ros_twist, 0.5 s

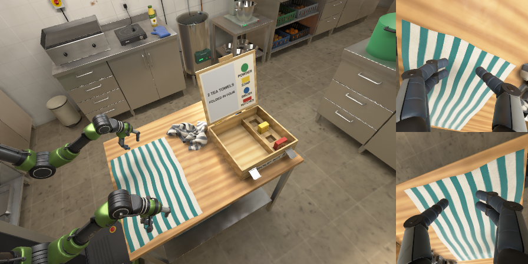R 568 -261 100, 1 0 -100, -96 29 -1, 50, tips 0 -34 146, 12 33 146, -12 33 146. L 602 202 99, 1 0 -100, 98 20 1, 50, tips 0 34 145, 12 -33 147, -12 -33 146. Base. Camera 664 -613 952, 26 59 -76, 85 -51 -11

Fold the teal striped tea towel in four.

right_twist: {linear: {x: 0.001, y: -0.007, z: -0.012}, angular: {x: -0.01, y: 0.02, z: -0.01}}
right_gripper: {position: 0.051}
right_thumb: {thumb_x: 0.000, thumb_y: 0.000, thumb_z: 0.000}
right_index: {index_x: 0.000, index_y: 0.000, index_z: 0.000}
right_middle: {middle_x: 0.000, middle_y: 0.000, middle_z: 0.000}
left_twist: {linear: {x: 0.007, y: -0.001, z: -0.011}, angular: {x: 0.00, y: 0.00, z: 0.00}}
left_gripper: {position: 0.051}
left_thumb: {thumb_x: 0.000, thumb_y: 0.000, thumb_z: 0.000}
left_index: {index_x: 0.000, index_y: 0.000, index_z: 0.000}
left_middle: {middle_x: 0.000, middle_y: 0.000, middle_z: 0.000}
cmd_vel: {linear: {x: 0.000, y: 0.000}, angular: {z: 0.000}}
